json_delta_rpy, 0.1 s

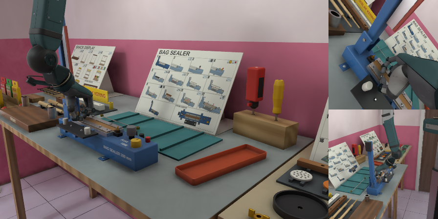R 376 -252 868, -1 -7 -100, 81 -58 3, 2, tips 13 35 106, 24 58 108, 6 44 70. Base. Camera -498 -459 1138, 96 -5 -26, -6 -100 -1

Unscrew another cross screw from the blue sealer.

{"arm": {"grip": 0.03, "thumb": {"thumb_x": 0.7, "thumb_y": 1.1, "thumb_z": -0.6}, "index": {"index_x": 0.1, "index_y": -1.9, "index_z": -0.5}}}
